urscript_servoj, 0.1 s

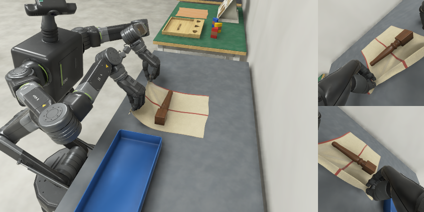R joints 101 38 -74 124 66 -100 81, 453 -103 75, -4 0 -100, 100 -2 -4, 0, tips 15 37 125, 22 52 126, 4 51 126, -12 47 122, -28 49 109. L joints 101 41 -74 124 67 -98 77, 456 118 74, -4 0 -100, -100 2 4, 0, tips 15 -38 125, 22 -52 126, 4 -51 126, -13 -48 122, -28 -48 109. Torso joints 192. Base. Camera 723 -878 690, -17 78 -60, 97 24 3
servoj([1.7656, 0.6604, -1.2942, 2.1626, 1.1561, -1.7456, 1.4209]) # right
rq_move(255) # right
set_thumb([0.015, 0.037, 0.125]) # right
set_index([0.022, 0.052, 0.126]) # right
set_middle([0.004, 0.051, 0.126]) # right
set_ring([-0.012, 0.047, 0.122]) # right
set_little([-0.028, 0.049, 0.109]) # right
servoj([1.7551, 0.7193, -1.2829, 2.1721, 1.1641, -1.7053, 1.3455]) # left
rq_move(255) # left
set_thumb([0.015, -0.038, 0.125]) # left
set_index([0.022, -0.052, 0.126]) # left
set_middle([0.004, -0.051, 0.126]) # left
set_ring([-0.013, -0.048, 0.122]) # left
set_little([-0.028, -0.048, 0.109]) # left
set_torso([0.192])
set_base([0.000, 0.000, 0.0000])

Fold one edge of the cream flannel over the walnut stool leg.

servoj([1.7758, 0.6452, -1.2832, 2.0988, 1.1996, -1.7483, 1.3774]) # right
set_thumb([0.016, 0.057, 0.117]) # right
set_index([0.020, 0.042, 0.121]) # right
set_middle([0.005, 0.043, 0.123]) # right
servoj([1.7655, 0.7053, -1.2715, 2.1132, 1.2108, -1.7090, 1.3071]) # left
set_thumb([0.017, -0.060, 0.117]) # left
set_index([0.020, -0.039, 0.121]) # left
set_middle([0.005, -0.044, 0.123]) # left
set_ring([-0.013, -0.047, 0.122]) # left
set_base([0.000, 0.000, -0.0002])
